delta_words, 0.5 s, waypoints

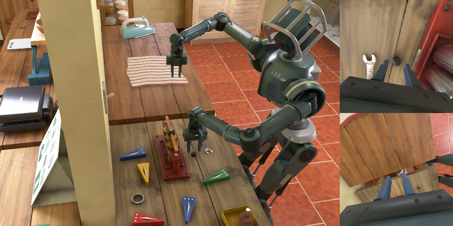R 43 1049 1831, -1 100 0, 100 1 5, 28. L 129 1229 1413, 0 100 -1, -98 -1 -18, 42. Base. Camera 1269, 0 58 81, 100 -1 0

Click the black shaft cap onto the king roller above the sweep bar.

R right 0 L down 23 tipaway 0 B500500500
